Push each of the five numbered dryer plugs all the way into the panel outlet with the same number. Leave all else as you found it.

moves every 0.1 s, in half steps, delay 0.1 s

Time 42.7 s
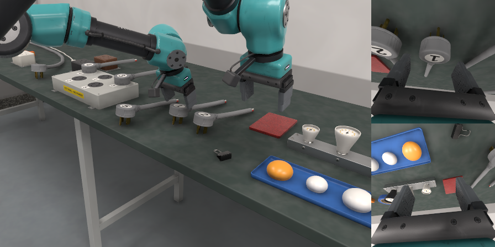C525 R548567421517597519425500566080 L501597483523594525426500567080

L503520503
hold
hold
L500498500500500500467
hold
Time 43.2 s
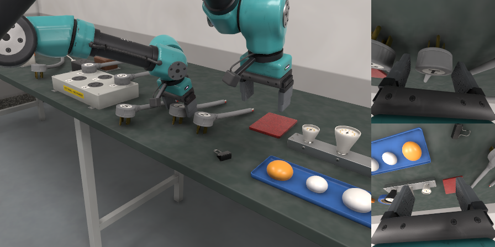C525 R548567421517597519425500566080 L501601483524594525426500567080

hold
hold
hold
hold
hold
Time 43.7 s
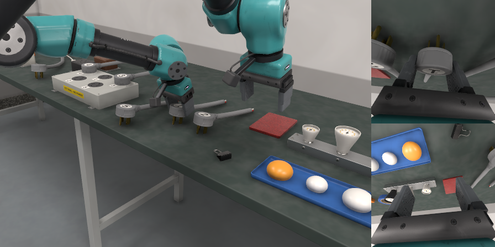C525 R548567421517597519425500566080 L501601483523594525426500567057

hold
L496468504
L488436511
L473416527501500499500
L457420542503500497500
L440430556503498497500
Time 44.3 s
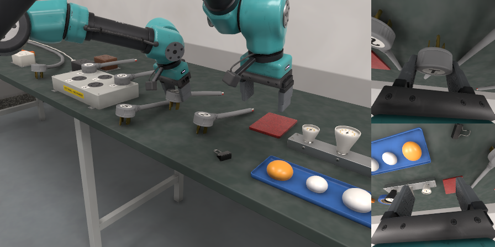C525 R548567421517597519425500566080 L496586489524593526426500567057

L433448563503498497500
L427464571504500496500
L425472572506500495500
L422480575506498497500
L424486574506498497500
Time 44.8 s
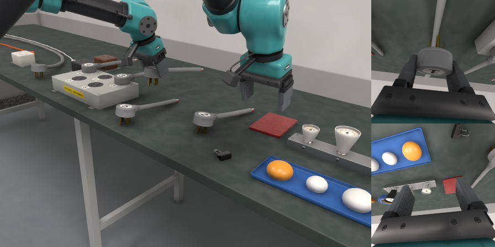C525 R548567421517597520425500566080 L476576508527592530425500567057

L422492575504500496500
L423494576504500496500
L422496575504498496500
L424498574506498495500
L422498575
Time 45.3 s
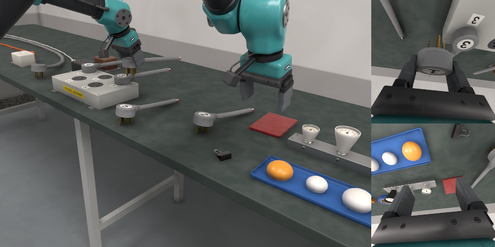C525 R548567421517597520425500566080 L456575528530589534425500566057

L421498576506500497500
L422498575504498496500
L424500574504498496500
L425514572
L432528565504500499500
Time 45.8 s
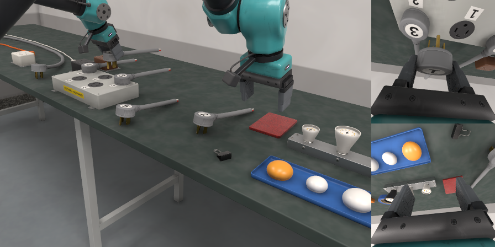C525 R548567421517597520425500566080 L434576549532587537424500566057

L456542544
L478542523
L493530507501500499500
L497508503
hold
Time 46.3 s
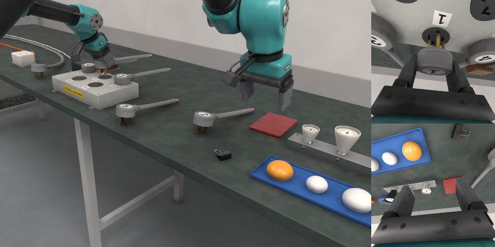C525 R548567421517597519425500566080 L428585555533586538424500566057

hold
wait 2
L504506502
L508514503
L506518503499500499500
L501516501
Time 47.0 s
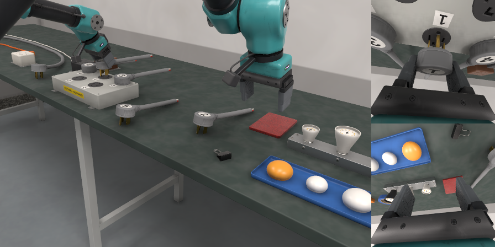C525 R548567421517597519425500566080 L429587555533587538424500566057

L500518500
L500522500
L500524500
L500524500
L500530500
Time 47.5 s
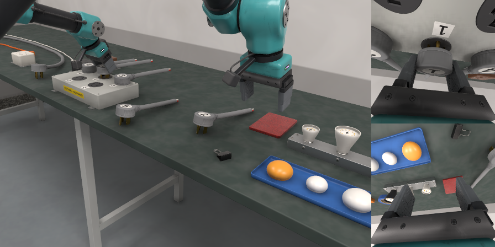C525 R548567421517597520425500566080 L429591555533587538424500566057

L501532501
L503526500
hold
hold
L501514501
L501506501500500500510
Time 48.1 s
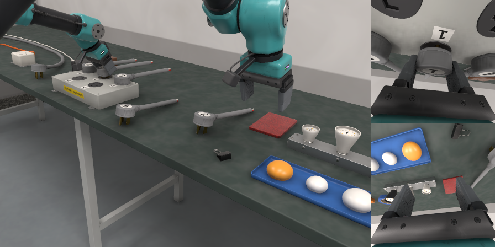C525 R548567421517597520425500566080 L429593555533587538424500565057

L503502500
hold
hold
L499496501
L499474501
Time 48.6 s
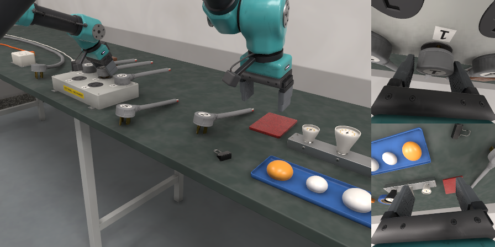C525 R548567421517597519425500566080 L429593556533587538424500565067

L500454503
L501460501
L500480500
hold
hold
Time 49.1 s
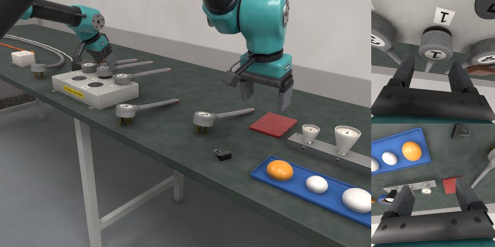C525 R548567421517597519425500566080 L429585556533586538424500565067

L500500500500500500463
hold
hold
hold
hold
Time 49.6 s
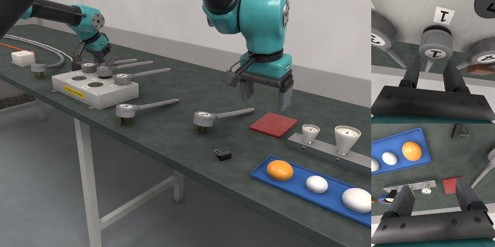C525 R548567421517597519425500566080 L429585556533586538424500565036

hold
L500502500
L501510501
L501520501
L500528500
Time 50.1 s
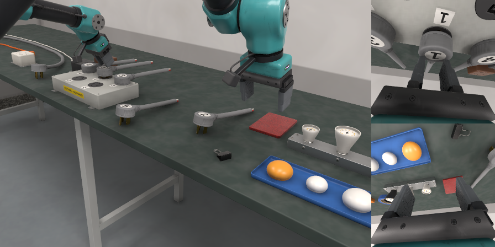C525 R548567421517597519425500566080 L429587556533586538424500565030

L500534497
L500546497
L500554497
L500558497
L500562497
